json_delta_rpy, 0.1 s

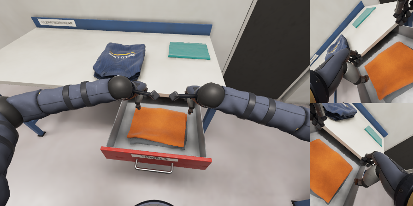R 546 -99 884, 9 -1 -100, 99 9 9, 55, tips 15 12 124, 21 82 125, 4 82 126, -12 82 121, -28 84 109. L 548 110 885, 9 0 -100, -98 16 -9, 55, tips 15 -12 124, 21 -82 125, 4 -82 126, -12 -83 122, -27 -84 110. Base. Head 6 49. Camera 128 9 1359, 66 6 -75, 10 -100 0

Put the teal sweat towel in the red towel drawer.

{"right": {"position": {"x": 10.2, "y": -12.4, "z": 1.8}, "rotation": {"roll": 0.3, "pitch": -0.2, "yaw": 0.2}, "grip": 0.56, "thumb": {"thumb_x": -0.1, "thumb_y": 0.9, "thumb_z": 0.0}, "index": {"index_x": 0.0, "index_y": -1.1, "index_z": 0.0}, "ring": {"ring_x": -0.1, "ring_y": -0.4, "ring_z": 1.0}, "little": {"little_x": 0.0, "little_y": -1.2, "little_z": 0.0}}, "left": {"position": {"x": 10.1, "y": -11.1, "z": 1.7}, "grip": 0.56, "index": {"index_x": -0.1, "index_y": 1.1, "index_z": 0.3}}}
